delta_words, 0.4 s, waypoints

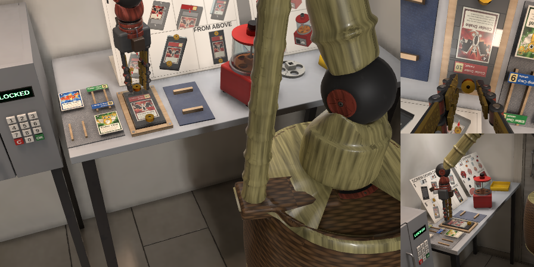R -187 726 1072, -1 100 0, -85 -1 -53, 32. Camera 775, 0 65 76, 100 0 0

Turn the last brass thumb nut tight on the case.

R up 1 near 1 tipaway 0 close 15
